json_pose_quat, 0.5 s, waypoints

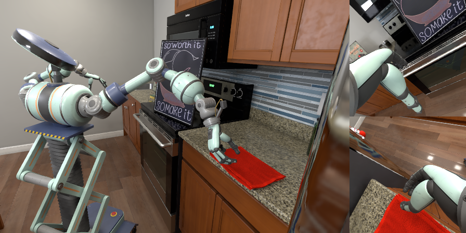R -26 -890 1031, 15 -80 -59, -73 31 -61, 22, tips 15 28 125, 24 65 125, 7 65 125, -10 40 66. L 456 109 1116, 13 -11 -99, -76 63 -17, 96, tips 15 12 123, 21 -106 124, 4 -106 125, -13 -107 122. Camera -691 -866 1388, 90 29 -32, 32 -95 3
{"right": {"position": [-0.026, -0.890, 1.031], "rotation": [0.120, 0.391, -0.800, 0.439], "gripper": 0.022, "thumb": [0.015, 0.028, 0.125], "index": [0.024, 0.065, 0.125], "middle": [0.007, 0.065, 0.125], "ring": [-0.010, 0.040, 0.066]}, "left": {"position": [0.456, 0.109, 1.116], "rotation": [0.037, -0.423, 0.902, -0.078], "gripper": 0.096, "thumb": [0.015, 0.012, 0.123], "index": [0.021, -0.106, 0.124], "middle": [0.004, -0.106, 0.125], "ring": [-0.013, -0.107, 0.122]}}

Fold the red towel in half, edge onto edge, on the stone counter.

{"right": {"position": [0.080, -0.929, 0.980], "rotation": [0.164, 0.550, -0.730, 0.371], "index": [0.023, 0.065, 0.126], "ring": [-0.010, 0.041, 0.065]}, "left": {"position": [0.457, 0.108, 1.116], "rotation": [0.036, -0.423, 0.902, -0.077]}}
